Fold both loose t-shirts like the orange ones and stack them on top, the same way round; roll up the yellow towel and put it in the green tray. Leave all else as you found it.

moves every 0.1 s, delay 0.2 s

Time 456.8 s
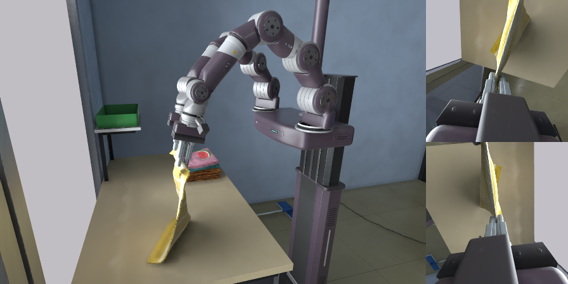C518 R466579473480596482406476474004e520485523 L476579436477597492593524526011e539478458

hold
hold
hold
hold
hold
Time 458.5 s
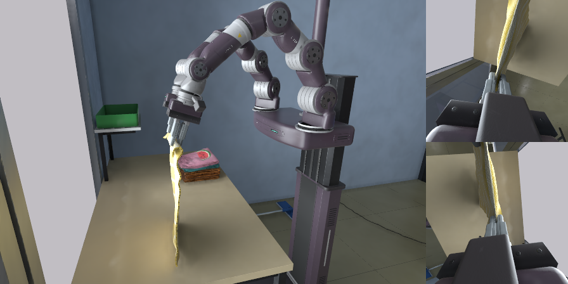C518 R460562471473593476409467475004e523479527 L471562435469595490591532525011e544472460

R481497495497500506500 L481497495498500506500
R478496494498500506500 L478497495498500506500
R475497494498500506500 L475497494498500506500
R472498493497500506500 L473497493498500506500
R469498491497500507500 L470498492498500507500
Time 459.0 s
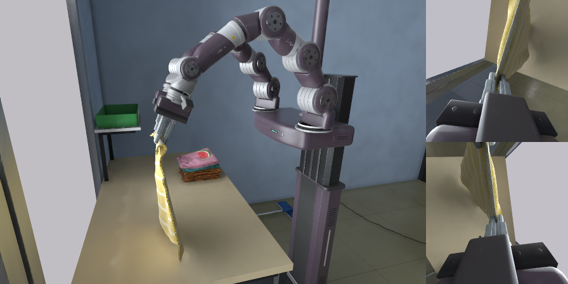C518 R449560468465589472413458476004e519482527 L459560432460591487588542524011e541475459

R467498491498500507500 L468498492498500507500
R465498491498500508500 L466498491498500507500
R467498491498500507500 L467498491498500507500
R480499495498500505500 L479499495
R494499499
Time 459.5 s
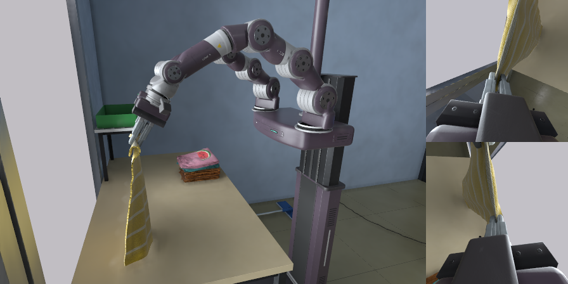C518 R431559463455584469418448477004e512493523 L441559427451586484582552523011e532484457

hold
R503497502
hold
hold
R499501501 L499500501
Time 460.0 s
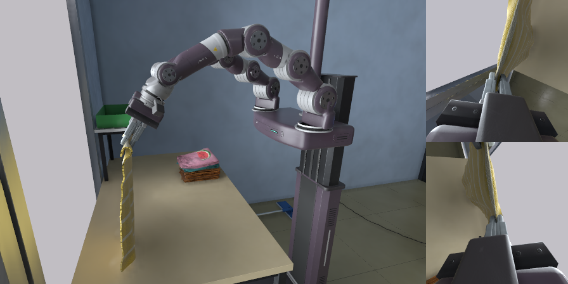C518 R428559462453582468420445478004e509497522 L438559426448584484581554522011e530487456

R499500501
L501499501500500501500
hold
hold
hold
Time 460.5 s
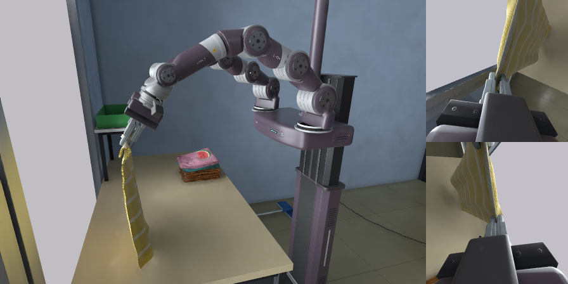C518 R427559462453582468419445478004e509498522 L437560426448584484581554523011e530488456

hold
hold
hold
hold
hold
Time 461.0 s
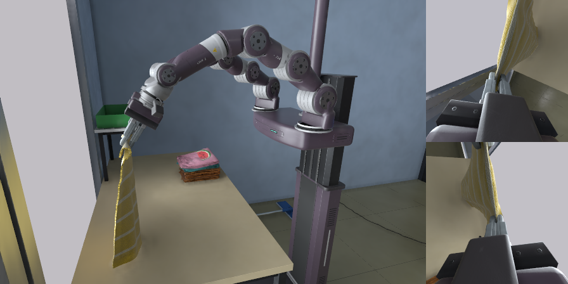C518 R427559462453582468419445478004e509498522 L437560426448584484581555523011e530488456

hold
hold
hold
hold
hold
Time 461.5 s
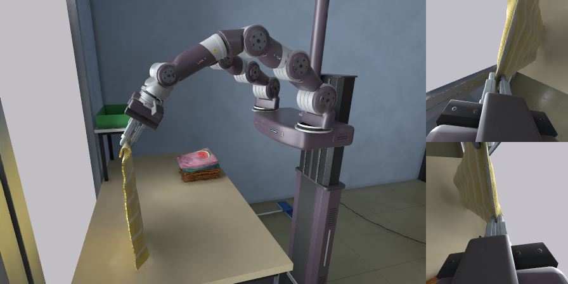C518 R427559462453582468420445478004e509498522 L437560426448584484581555523011e530488456

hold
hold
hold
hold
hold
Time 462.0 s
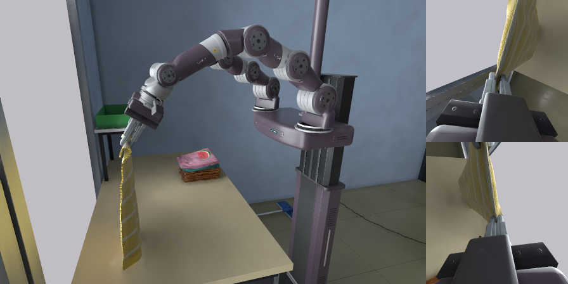C518 R427559462453582468420445478004e509498522 L437560426448584484581555523011e530488456

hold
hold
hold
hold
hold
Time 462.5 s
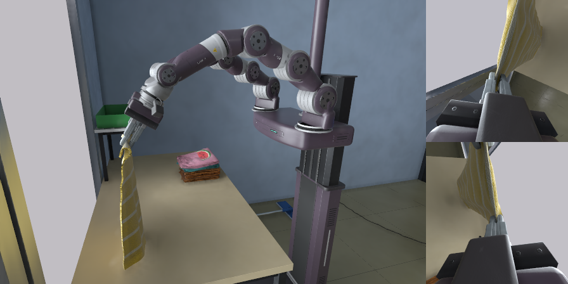C518 R427559462453582468420445478004e509498522 L437560426448584484581555523011e530488456

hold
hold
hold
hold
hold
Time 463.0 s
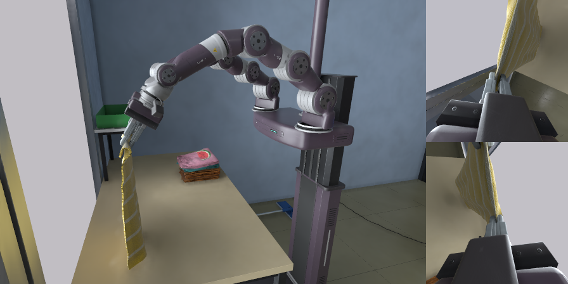C518 R427559462453582468420445478004e509498522 L437560426448584484581555523011e530488456

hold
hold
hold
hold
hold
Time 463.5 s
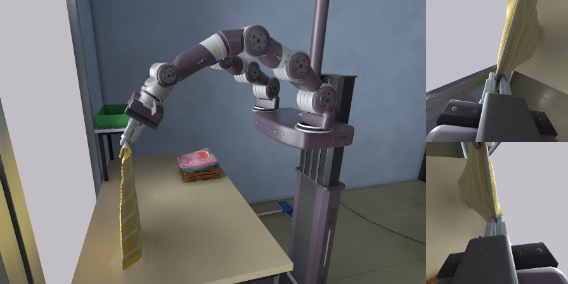C518 R427559462453582468420445478004e509498522 L437560426448584484581555523011e530488456

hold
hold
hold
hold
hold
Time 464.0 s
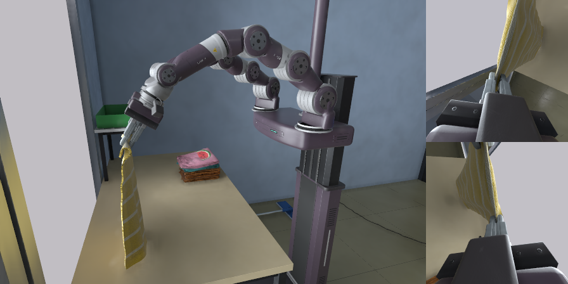C518 R427559462453582468420445478004e509498522 L437560426448584484581555523011e530488456

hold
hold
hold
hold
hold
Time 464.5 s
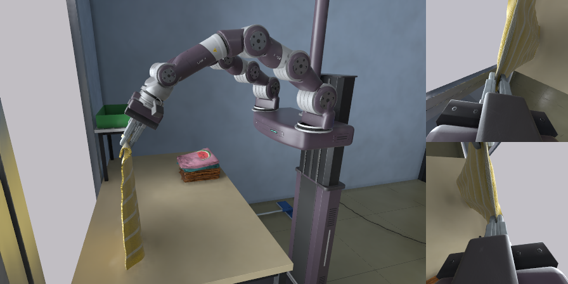C518 R427559462453582468420445478004e509498522 L437560426448584484581555523011e530488456

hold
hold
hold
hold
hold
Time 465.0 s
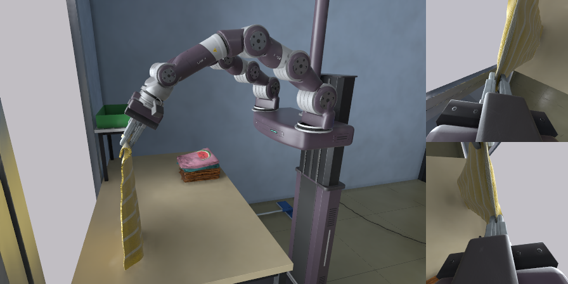C518 R427559462453582468420445478004e509498522 L437560426448584484581555523011e530488456

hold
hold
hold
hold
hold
